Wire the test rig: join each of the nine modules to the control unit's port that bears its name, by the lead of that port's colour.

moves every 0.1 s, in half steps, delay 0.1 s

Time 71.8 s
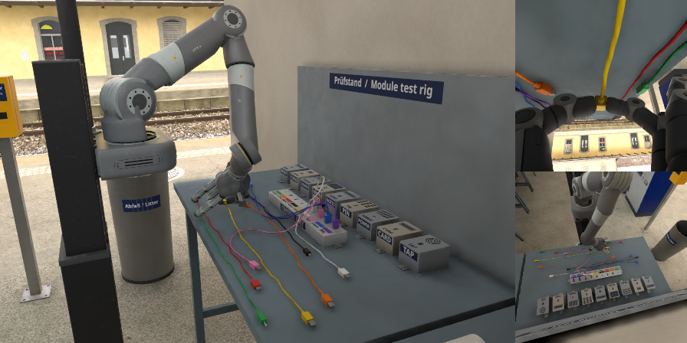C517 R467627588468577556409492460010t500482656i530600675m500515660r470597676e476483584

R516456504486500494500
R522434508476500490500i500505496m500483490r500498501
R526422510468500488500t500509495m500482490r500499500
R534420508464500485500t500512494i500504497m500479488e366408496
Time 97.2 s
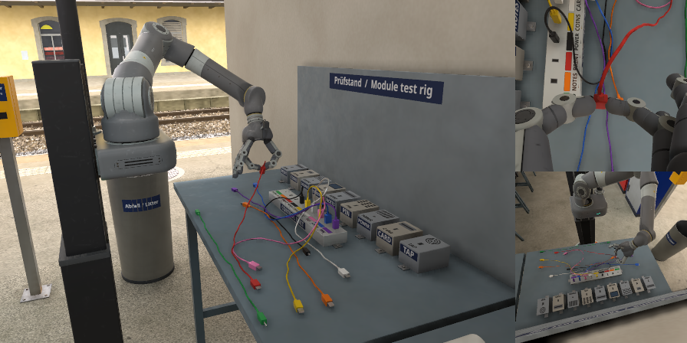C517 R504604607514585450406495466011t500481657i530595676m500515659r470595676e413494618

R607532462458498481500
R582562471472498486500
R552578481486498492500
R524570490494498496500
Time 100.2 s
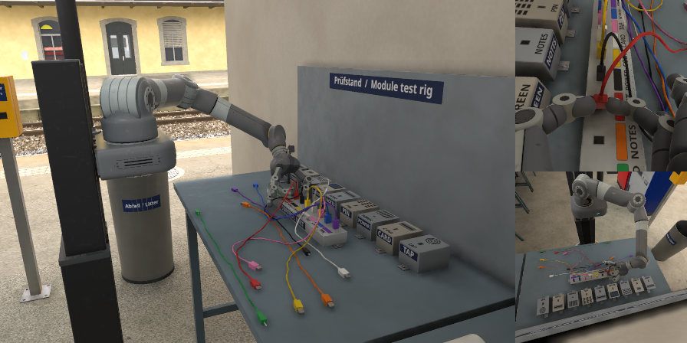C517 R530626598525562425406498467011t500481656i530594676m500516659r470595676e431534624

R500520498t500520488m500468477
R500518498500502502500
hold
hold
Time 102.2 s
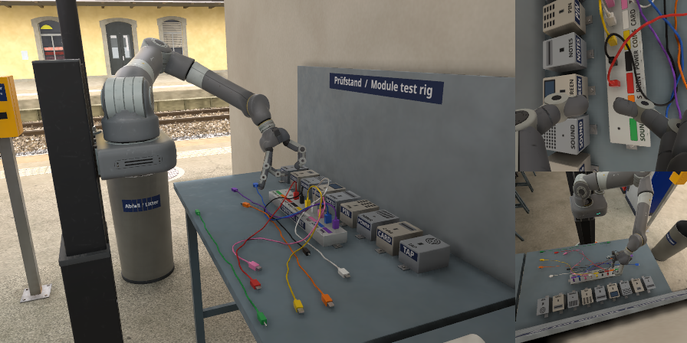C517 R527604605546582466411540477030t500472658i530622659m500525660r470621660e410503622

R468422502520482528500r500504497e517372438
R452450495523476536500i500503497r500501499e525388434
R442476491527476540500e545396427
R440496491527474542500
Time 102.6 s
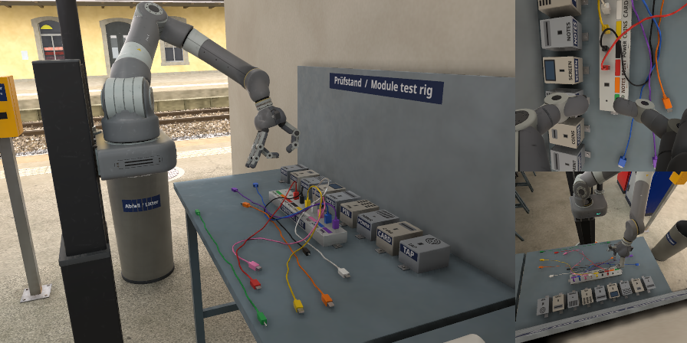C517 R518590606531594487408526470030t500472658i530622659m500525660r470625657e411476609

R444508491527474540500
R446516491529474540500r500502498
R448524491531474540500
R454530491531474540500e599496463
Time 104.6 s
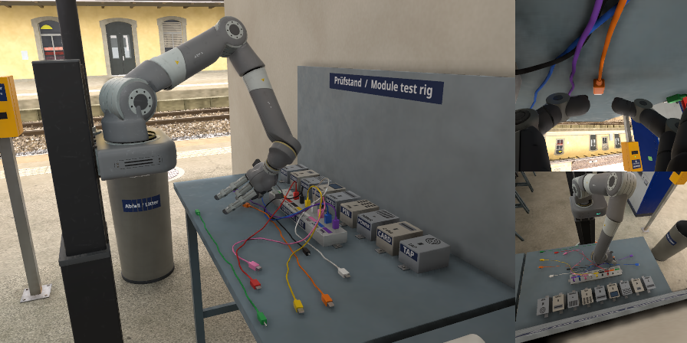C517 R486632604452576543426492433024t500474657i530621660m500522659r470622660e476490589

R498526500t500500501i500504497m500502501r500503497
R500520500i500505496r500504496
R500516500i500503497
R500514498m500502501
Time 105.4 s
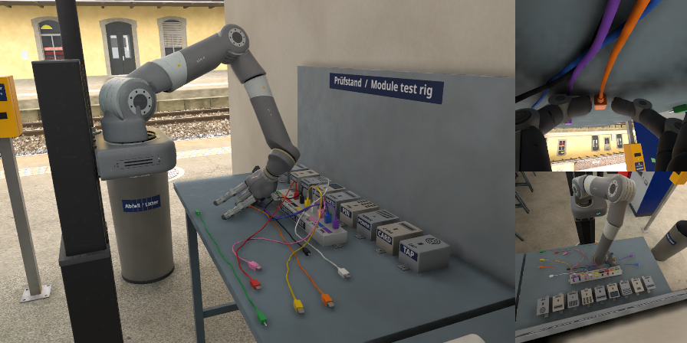C517 R486637605452577543426491433023t500476656i530626656m500523660r470625657e478496591

Rt500502502i500499501m500496500
Rt500503502m500495500
Rt500504501m500495500
Rm500495500
R498512496502500500500m500495500
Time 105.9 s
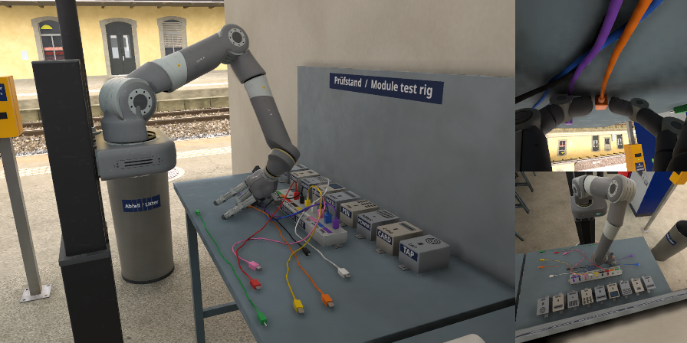C517 R486637605453577543426491434019t500478656i530627655m500520660r470625656e478496591

Rt500502501m500495500
Rt500501500m500494497r500499501
Rt500510496i500494505m500481489r500494506
Rt500518491i500490508m500470479r500493506
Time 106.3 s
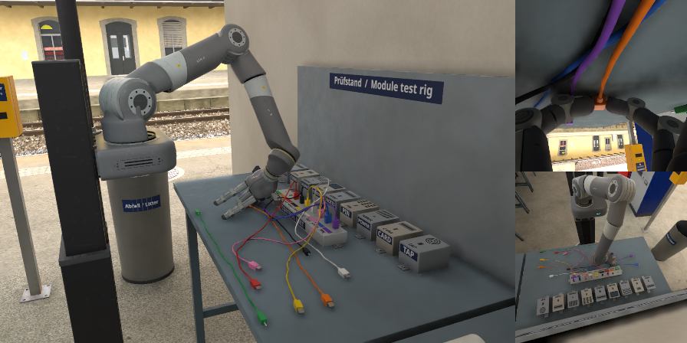C517 R486637605453577543425491434013t500479656i530627655m500515660r470625657e478496591

Rt500520489i500489510m500468476r500493506
R498508498t500521489i500487511r500492506
R498498500m500468477r500492506
R498482502r500492506
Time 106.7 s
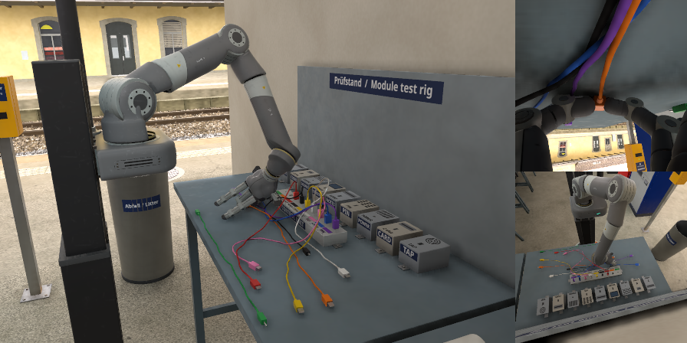C517 R486637604452577542426490434009t500480656i530624658m500513659r470618663e478496591

R500458502t500521488i500488509m500467476r500492505
R500442502i500492506r500492505
R498458500t500519489i500497502m500468477r500493504
Rt500516491i500499501m500472481r500492505
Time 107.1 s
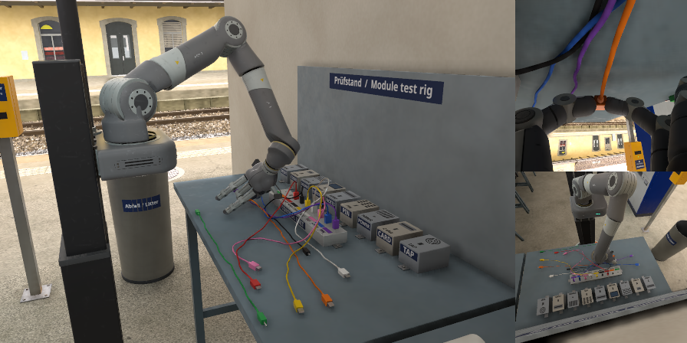C517 R486629604453577543425491434009t500482656i530607671m500514660r470607670e475488589

Rt500513494i500498501m500477486r500491505
Rt500510496m500482490
Rt500509496i500499500r500497501
R502498500i500504498m500483490
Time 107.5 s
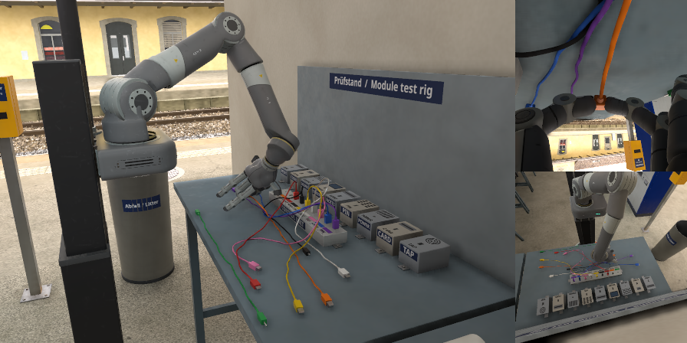C517 R485627605453577544426492434009t500481657i530603674m500514660r470598676e475487589

R506486502492502494500
R512470504482504488500t500510495i500507496r500499500
R514456506470504484500t500511495m500481489r500498500
R520450506462506479500r500498501
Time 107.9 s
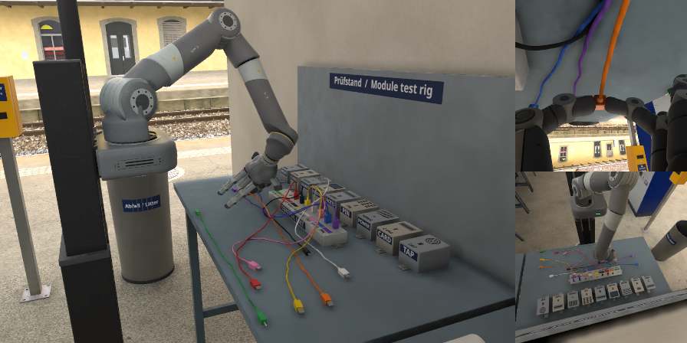C517 R487624605457581540424491435010t500481657i530604673m500514660r470597676e469482591

R526450508458508475500t500513493m500478486e385456542
R530452508456508473500t500515492m500475484
R534456508454508471500t500517490m500472480
R538464507452508471500t500519489m500469478
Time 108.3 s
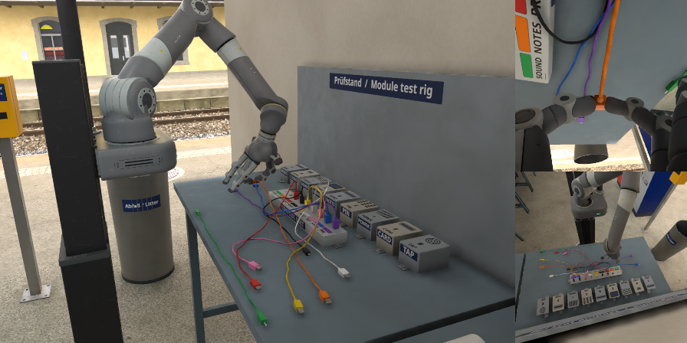C517 R492615605471594519420487442009t500481657i530607671m500514660r470595676e447473599

R542472505452508471500t500521487m500467475
R546478505452508471500
R548484505452508471500
R550488505452508469500m500466475
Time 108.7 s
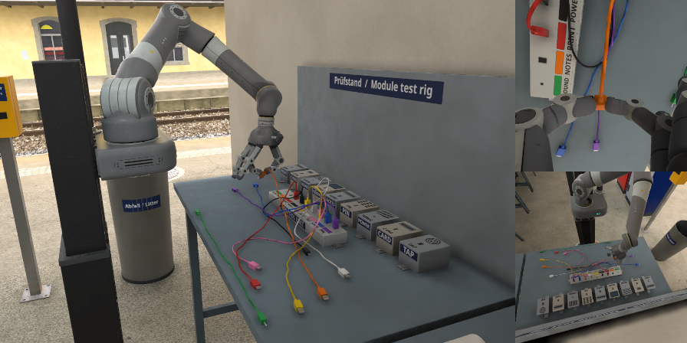C517 R502607606493598482413485454009t500482657i530607671m500514660r470595677e429480610

R552492505454508469500
R554496507454508471500
R560504511452508471500
R562518513454508471500
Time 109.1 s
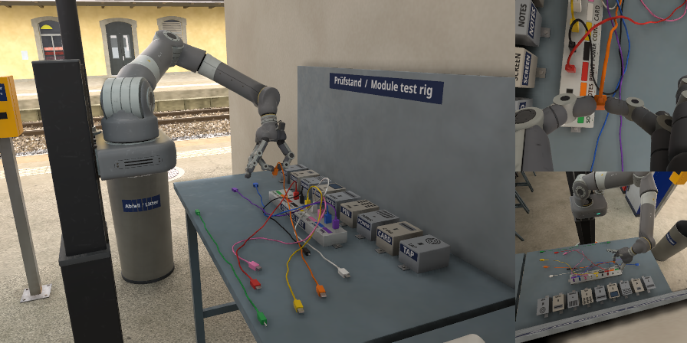C517 R514605606511586449407490464009t500482657i530607671m500514660r470595677e421500620

R550548511468504480500
R536570507482502490500
R520566500
R508550500498500498500
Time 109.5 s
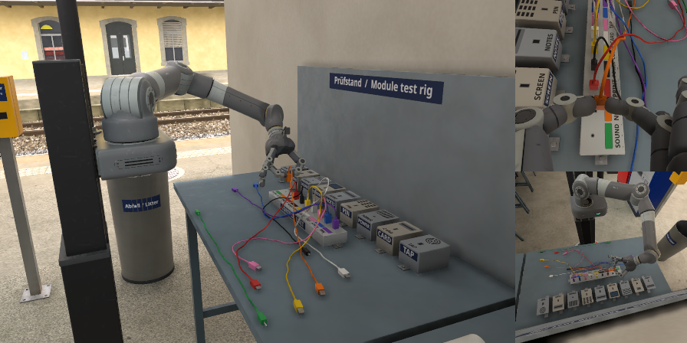C517 R525613608519568429405496470009t500482657i530607671m500514660r470595677e428525624

R502526500
Rt500518489i500499500m500470479r500498500
R500500498t500515492i500497502m500474484r500496502
Rt500511494i500496503m500479488r500494502
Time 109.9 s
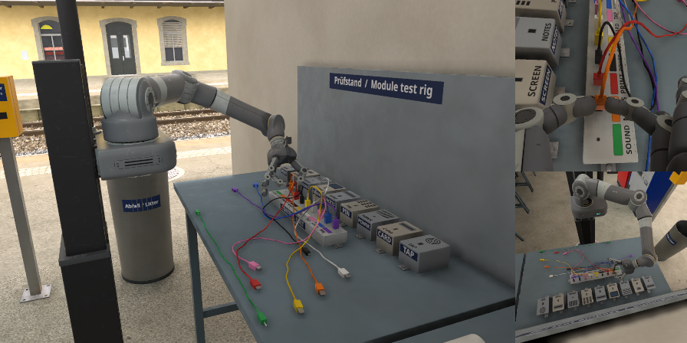C517 R526620608520567429405496470009t500482657i530607671m500514660r470594677e430530624

Rt500509495i500495503m500483490r500496501
R500502500500498500500i500500499r500500499
R500506500498498500500
R500508500i500500499r500504499
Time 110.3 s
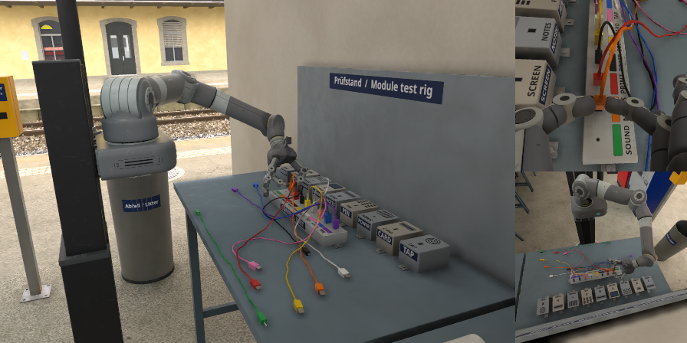C517 R526620608520567429405496469010t500481657i530602674m500514660r470589678e430530624

R500508500i500495502r500504499
R500508500i500493504
R500508500i500493503
R500508500
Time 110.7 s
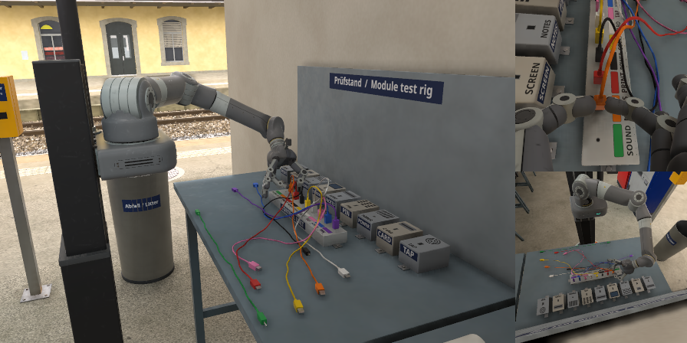C517 R526622608521567428405496469010t500481657i530600674m500514660r470594677e430532624

R500510500
Rt500512494m500479487
Rt500514493m500476485
Rt500516491m500473482
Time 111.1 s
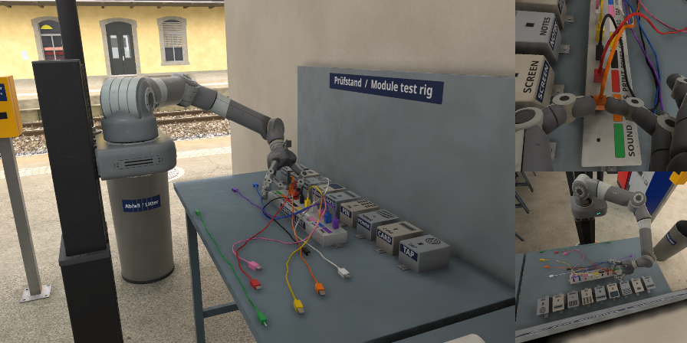C517 R526623608521566428405496469009t500481657i530595676m500514660r470594677e431533624

Rt500518490m500471480
Rt500521487m500467475
R498510498
R498516498
R500516500
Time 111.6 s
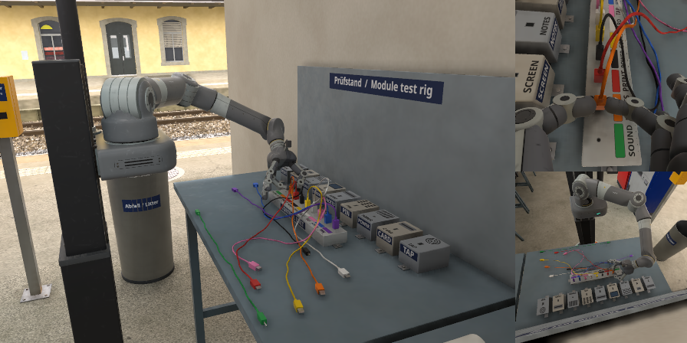C517 R526623608521567428405496469009t500482657i530595676m500514660r470594677e430533624

R498520500
R498524498
R500526496500500500500
hold
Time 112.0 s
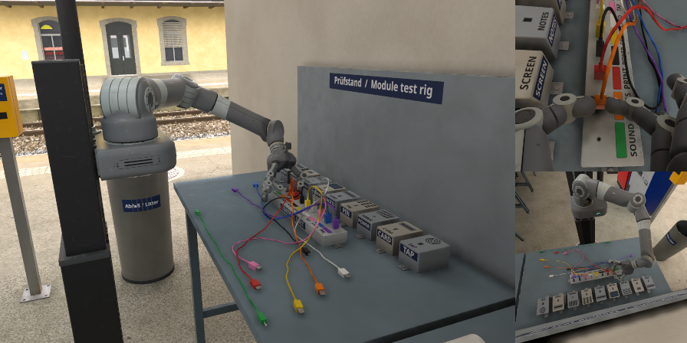C517 R526625609521566428405496469009t500482656i530595676m500514660r470594677e431534624

hold
R498510498t500511495m500481490
R500502498t500499500m500499500
R500502496t500499500m500501500
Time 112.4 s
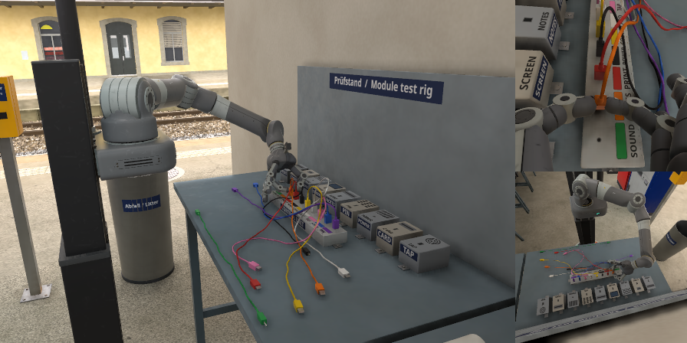C517 R526625609521567429405497469009t500482656i530595676m500514660r470594677e431534624

R500502498t500497500m500502500
R500502498t500497500m500503500
R500498500t500492501i500508496m500509500r500509496
R496480512504500498500t500491502i500519490m500509500r500519490
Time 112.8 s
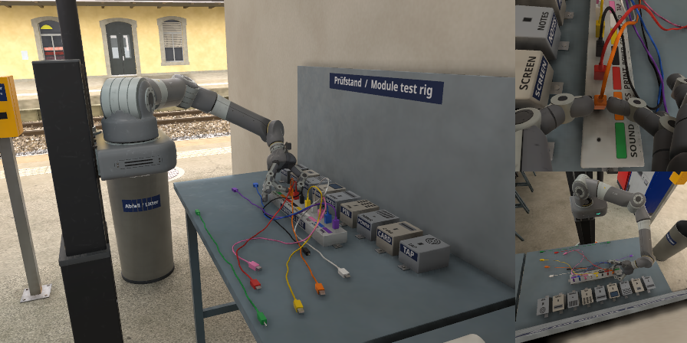C517 R526625608521567428405496469015t500479657i530595676m500517660r470594677e431534624

R492462524510500494500t500495501i500520488m500506500r500519489
R490452524522500486500t500499501i500518488r500516490
R492452516536500477500t500501500i500513490r500512491
R492454510544500473500i500509493r500510492
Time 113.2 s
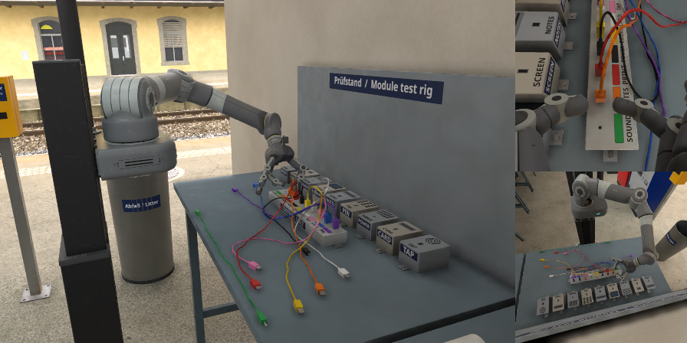C517 R525620612523570432405502469029t500472658i530613666m500525660r470612667e425527625

R492454508546500473500i500505496r500507494
R494438508540500475500
R494420504534502476500i500501499
R492404482526512482500r500501499
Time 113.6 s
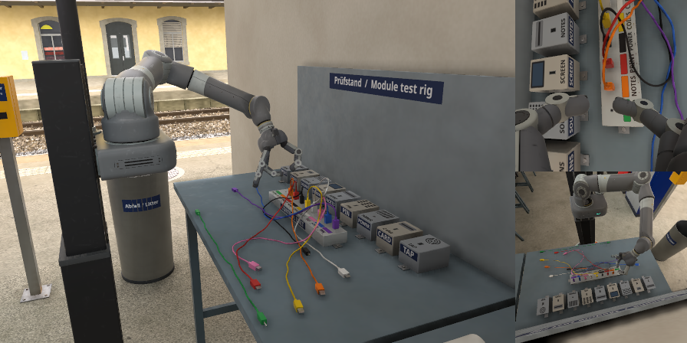C517 R524608615541582460409533476028t500473658i530624657m500525660r470623658e407510623

R489404452518522488500r500501499
R487440416516532490500
R484480388516538490500
R484504376518544488500
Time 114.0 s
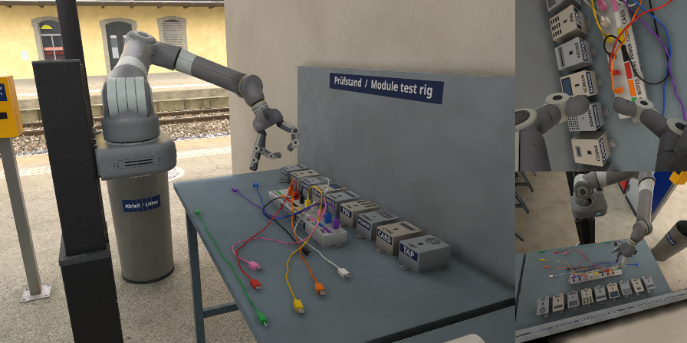C517 R521589605545584468412546497028t500473658i530624657m500525660r470624657e398496618

R484512376518546486500
R484514374516548486500
R484514378516548484500e526484496
R486516384516550484500e534486498
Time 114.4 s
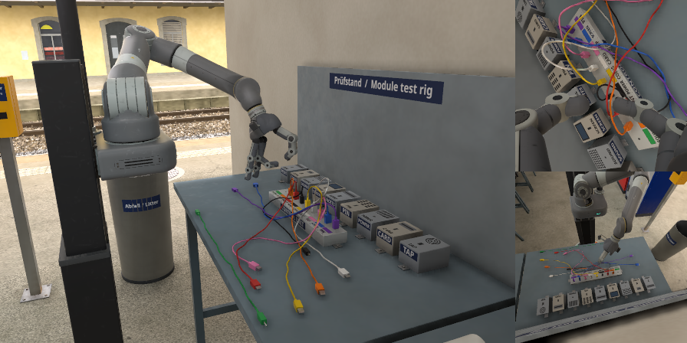C517 R517591577542584465422553533028t500473658i530625657m500525660r470625657e400492617

R486516386516550484500e540496503
R490514392516550482500e548500503
R495512398514550482500e556498503
R501512400512550480500
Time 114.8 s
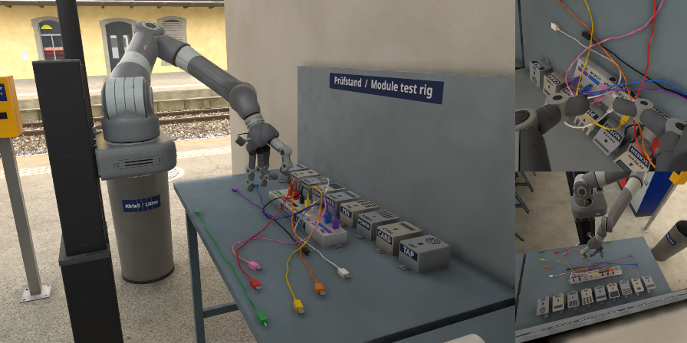C517 R514594552539583461449555566028t500473658i530625657m500525660r470625657e409489616

R505512404512550480500
R507512408512548480500
R509512410512548478500
R507512410512548476500
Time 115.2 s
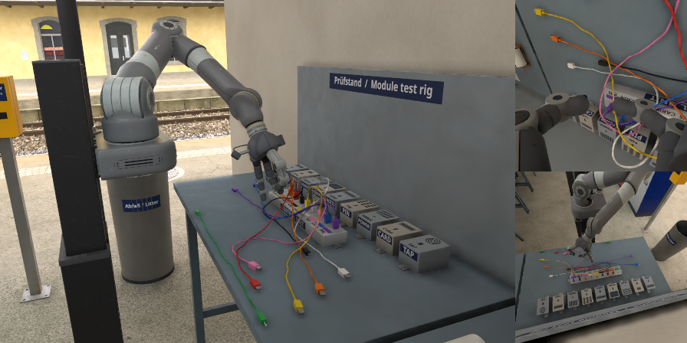C517 R515597530536582455487552584028t500473658i530625657m500525660r470625657e425489615

R505512408510548476500
R501512408510546474500e584506473
R497512406512546474500e582518477
R493512402512546474500e582534479
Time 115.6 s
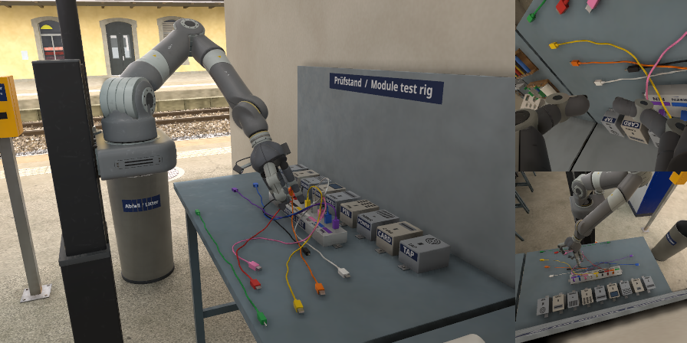C517 R516600510533580449528543586028t500473658i530625657m500525660r470625657e444489610

R493512402512544472500e580544479
R489512398512544470500e584550471
R486514394512544470500e591550461
R482522390512544472500e597554449
